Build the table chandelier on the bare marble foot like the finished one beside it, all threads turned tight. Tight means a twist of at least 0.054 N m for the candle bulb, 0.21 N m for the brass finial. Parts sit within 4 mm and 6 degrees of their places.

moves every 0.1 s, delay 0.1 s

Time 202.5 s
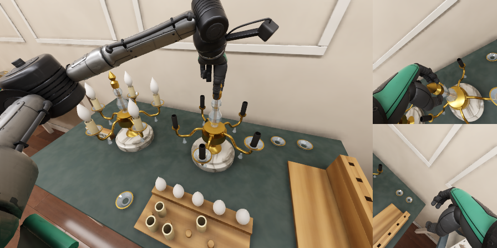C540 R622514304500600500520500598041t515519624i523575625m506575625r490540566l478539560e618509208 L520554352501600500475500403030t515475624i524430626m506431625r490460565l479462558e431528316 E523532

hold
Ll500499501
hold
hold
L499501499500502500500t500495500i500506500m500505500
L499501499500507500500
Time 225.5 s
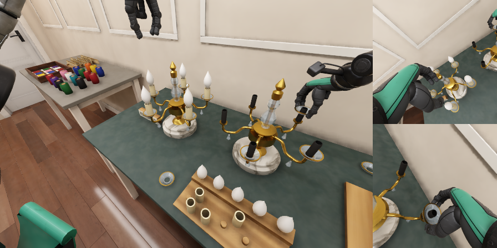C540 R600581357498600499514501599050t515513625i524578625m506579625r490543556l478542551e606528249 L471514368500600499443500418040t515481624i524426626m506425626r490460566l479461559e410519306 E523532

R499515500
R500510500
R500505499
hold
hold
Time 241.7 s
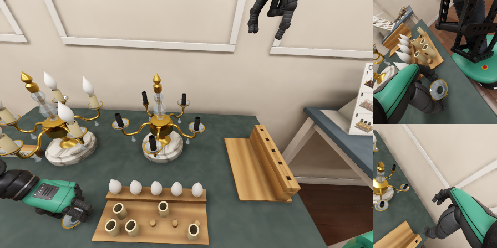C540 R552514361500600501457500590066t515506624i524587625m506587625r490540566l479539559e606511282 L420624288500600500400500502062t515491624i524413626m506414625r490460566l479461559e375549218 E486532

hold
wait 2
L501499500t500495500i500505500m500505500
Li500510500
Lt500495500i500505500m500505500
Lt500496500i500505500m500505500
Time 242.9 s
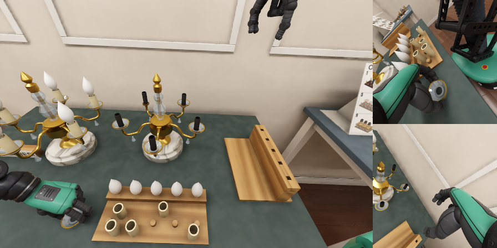C540 R552514361500600501457500590066t515506624i524587625m506587625r490540566l479539559e606511282 L420625288500600500400500502052t515488624i524421626m506420625r490460565l479461559e375549218 E486532

L500481500t501488499i499508499m500506499r500500497l501499498
L501468502500498500500r500500497l500500498
L504457506500495500500r500500497l500500498
L511450516500487500500r500500497l500500498
L517449526499479500500
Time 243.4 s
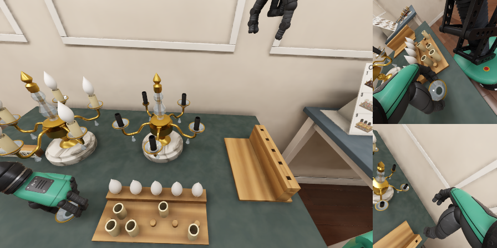C540 R552514361500600501457500590066t515506624i524587625m506587625r490540566l479539559e606511282 L421613290500600500400500499051t515487624i524422625m506421625r490460560l479461554e375546216 E486532

L521452534499472500500r500499497l500499498
L522456539499469501500
L520460542500467501500e502493521
L518463543500465500500r499499499l500499499e504490526
L514466543500465500500
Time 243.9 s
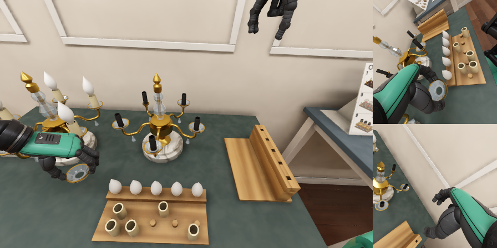C540 R552514361500600501457500590066t515506624i524587625m506587625r490540566l479539559e606511282 L431589307499600499412499453051t515487624i524422625m506421625r490459557l479460552e375542223 E486532

L511468543500465500500
L507471544500465500500r500498499
L504473544500465500500
L499474544500465501500
L496475545500465501500
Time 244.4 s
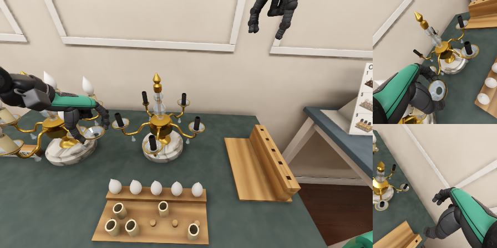C540 R552514360500600501457500590066t515506624i524587625m506587625r490540566l479539559e606510282 L436573329501600498455499411051t515487624i524422625m506421625r490457556l478459551e380538239 E486532

L493478545500465501500
L491480545500465500500e526484538
L487482545500465500500e528483535
L484484543500467501500
L484490536500472501500
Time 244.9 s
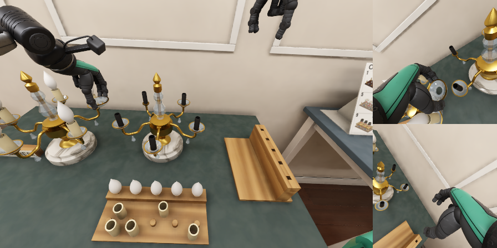C540 R552514360500600501457500590066t515506624i524587625m506587625r490540566l479539559e606510282 L432561352503600498514498401051t515487624i524422625m506421625r490457556l478459551e392531258 E486532

L487496527500478501500
L490502518500485501500
L493506511500491501500
L496505505
L498503501500499500500
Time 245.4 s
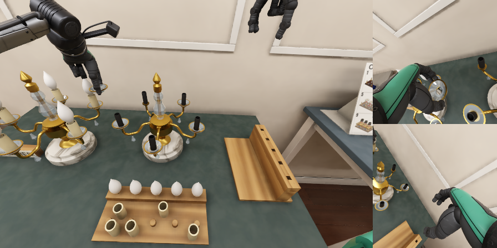C540 R552514360500600501457500590066t515506624i524587625m506587625r490540566l479539559e606510282 L426560365503600499547498412051t515487624i524422625m506421625r490457556l478459551e403528268 E486532

hold
hold
B500500499
B503503490
B509508473
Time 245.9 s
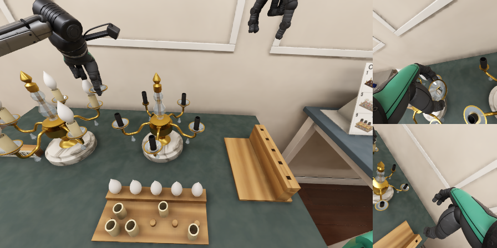C540 R552514360500600501457500590066t515506624i524587625m506587625r490540566l479539559e606510282 L426560366503600499548498412051t515487624i524422625m506421625r490457556l478459551e403528268 E486532

Lt502488498 B516512454
B521515441
B522516437
B521516440
R501499499 L501498499 B517513450
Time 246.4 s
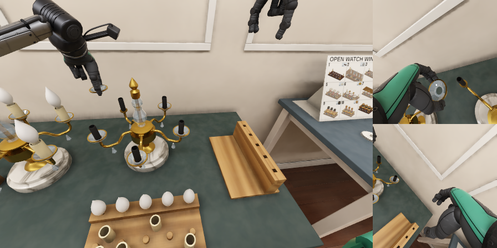C540 R552514360500600500457500590066t515506624i524587625m506587625r490540566l479539559e606510283 L426561366503600498548497412051t516487624i524422625m506421625r490457556l478459551e403528264 E486532

B511509466
B504504485
hold
hold
hold
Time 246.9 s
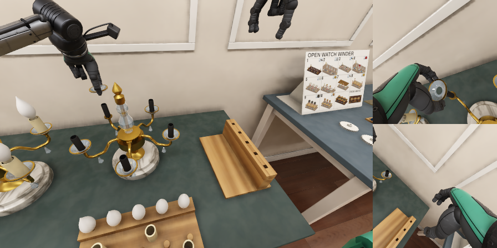C540 R552514361500600500457500590066t515506624i524587625m506587625r490540566l479539559e606510282 L426560366503600498548497412051t516487624i524422625m506421625r490457556l478459551e403528268 E486532

hold
L499501501
L498505501500500501500
L496510502
L497517502500500501500
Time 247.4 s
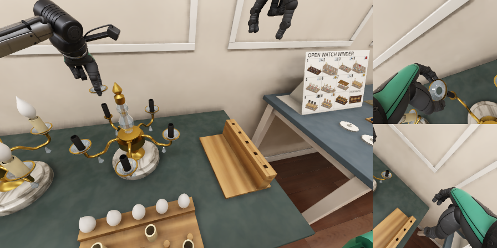C540 R552514361500600500457500590066t515506624i524587625m506587625r490540566l479539559e606510282 L426561366502600499548498412051t516487624i524422625m506421625r490457556l478459551e403528268 E486532

L498522501500500501500
L499522500t500488499
L500518500
L500512500
L500508499
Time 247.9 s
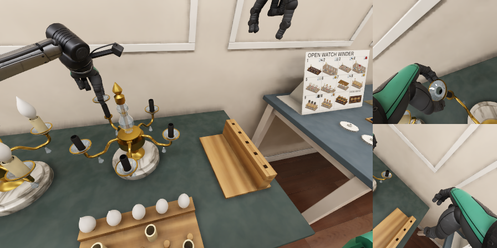C540 R552514361500600500457500590066t515506624i524587625m506587625r490540566l479539559e606510282 L425572367501600498548498412051t515487624i524422625m506421625r490457556l478459551e402533268 E486532

L500504499
hold
hold
L501499499
L502499499500500501500
L502504499
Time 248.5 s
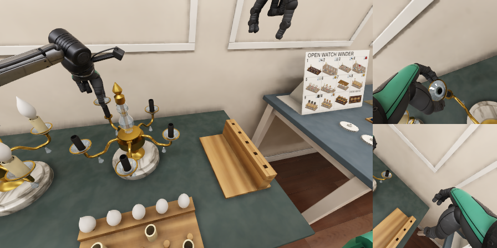C540 R552514361500600501457500590066t515506624i524587625m506587625r490540566l479539559e606510282 L425573366501600499548498412051t515487624i524422625m506421625r490457556l478459551e402534268 E486532

L501511499
L500518500
L500521500
L500523500e499507499
L500521499e498505498
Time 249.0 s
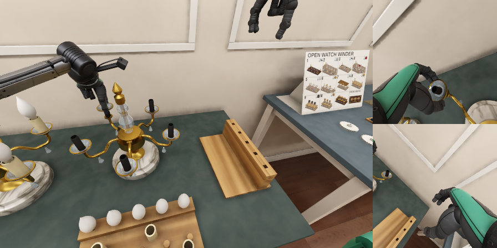C540 R552514361500600501457500590066t515506624i524587625m506587625r490540566l479539559e606510282 L426581366500600498548499412051t515487624i524422625m506421625r490457556l478459551e402537268 E486532

L500515500501500500500
L500510500
L500505500
hold
hold
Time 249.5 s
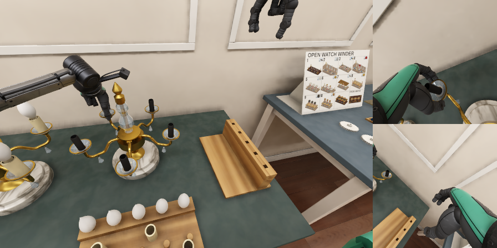C540 R552514360500600501457500590066t515506624i524587625m506587625r490540566l479539559e606510282 L425587366500600499548499412051t515487624i524422625m506421625r490457556l478459551e401539267 E486532

L500500499500499500500t501490500i500505500m500504500
L500500499500498500500t500497500i500502500m500501500
L500500500500497500500t500501500i500499500m500499500
L500498500500497500500t500501500
L500490500t500502500i500498500m500498500
L500480499t500502500i500498500m500498500
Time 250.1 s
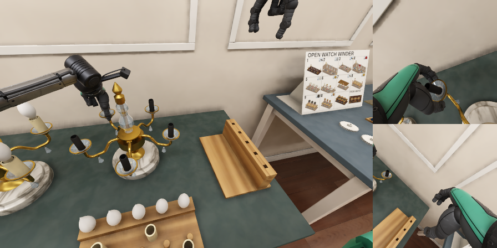C540 R552514360500600501457500590066t515506624i524587625m506587625r490540566l479539559e606510282 L425586366500600499551499414054t515489624i524421625m506420625r490457556l478459551e402539268 E486532

L501465497500501500500t500505500i500493500m500494500r500501501l500501501
L501455492500505500500t500504500m500494500r500501502l501502503
L503457474500516500500t500502500r500502506l501502505e478484481
L506467456500527500500i500498500r500501504e464490465
L509477445500534500500r500501506e461497457
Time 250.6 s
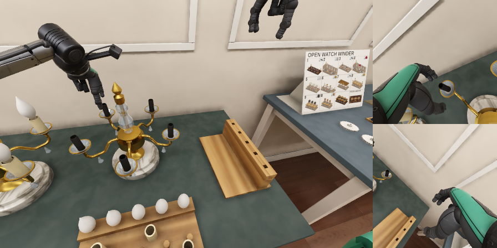C540 R552514360500600500457500590066t515506624i524587625m506587625r490540566l479539559e606510282 L426569359500600499538500408065t515494624i524414625m506413625r490459560l479461555e398533264 E486532

L512484443500536499500r500501505l500500502e466501456
L515491444499536499500r500501503e472503458
L517495446499537500500r500500502l500500502e478504461
L520498448499537500500e483506466
L522500450499537499500l501500502e487504470
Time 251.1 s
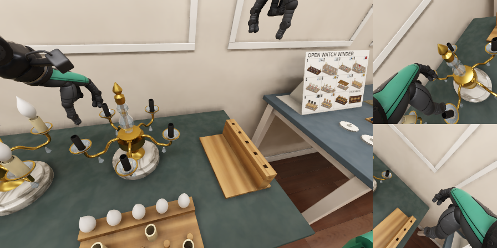C540 R552514361500600500457500590066t515506624i524587625m506587625r490540566l479539559e606510282 L433562334499600500483500401066t515494624i524413625m506413625r490460565l478461558e381533243 E486532

L525503451499536499500
L527504452499536499500l500500501
L530508454499537499500
L532510456499537499500
L535513457499537499500
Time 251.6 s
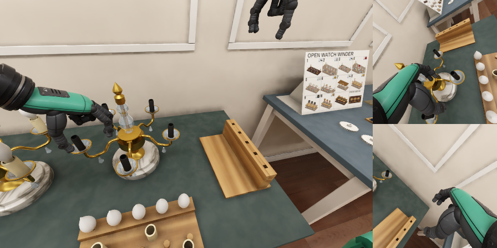C540 R552514361500600501457500590066t515506624i524587625m506587625r490540566l479539559e606510282 L447564307499600501423500436066t515494624i524413625m506413625r490460566l478461560e377535231 E486532

L537517458498536499500
L540522460498536499500e505508515
L541527462499536499500
L541534465500534499500
L539542469499531500500
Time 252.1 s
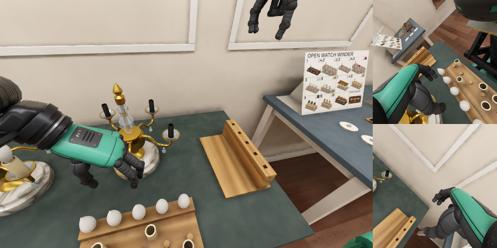C540 R552514361500600501457500590066t515506624i524587625m506587625r490540566l479539559e606511282 L467575287500600501400500494066t515494624i524413625m506413625r490460566l478461560e379540236 E486532

L532551476499524500500
L524555483500517499500e513524516
L513550491500509499500
L505540496500504500500
L501529499
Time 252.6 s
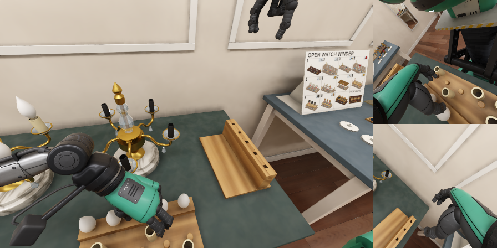C540 R552514361500600500457500590066t515506624i524587625m506587625r490540566l479539559e606510282 L479598278500600500404500526066t515494624i524413625m506413625r490460566l478461560e385551246 E486532

L500519500
L500509500
hold
hold
hold
L501505502500500499500t500494500i500505500m500506500
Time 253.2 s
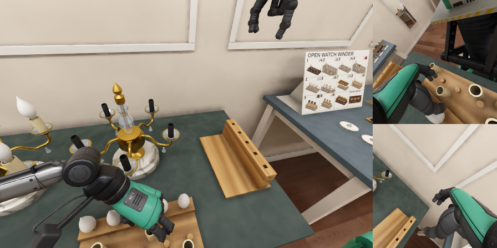C540 R552514361500600501457500590066t515506624i524587625m506587625r490540566l479539559e606510282 L480607277500600500404500527066t515494624i524413625m506413625r490460566l478461560e386555245 E486532

L502512503t500488500i500511500m500511500
L501517502t500488500i500512500m500512500
L501517500t500494500i500507500m500507500
L500514500t500497500i499502500m500502500r500500499l501500499
L500510500t500501500i500502500m500502500r500501500l501500500
